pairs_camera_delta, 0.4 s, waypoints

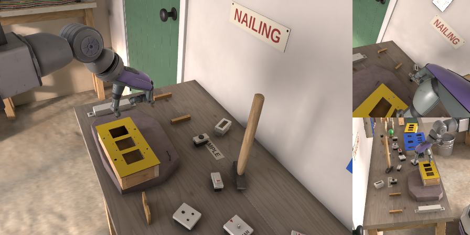R -104 -28 726, -3 79 61, 83 -32 45, 51, tips 15 -1 122, 15 95 121, 6 36 87, -8 31 79, -18 32 71. Base. Camera 601, 3 -79 -62

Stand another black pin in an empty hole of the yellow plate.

position x=-5 y=-5 z=+17 rotation rx=+0.8 ry=-14.1 rz=-10.8 grip=-22 thumb thumb_x=+1 thumb_y=+17 thumb_z=-15 index index_x=+0 index_y=-16 index_z=-15 middle middle_x=+0 middle_y=+0 middle_z=+0 ring ring_x=+0 ring_y=+0 ring_z=+0 little little_x=+1 little_y=+0 little_z=-1 | base forward=+0 left=+0 turn_left=+0.0
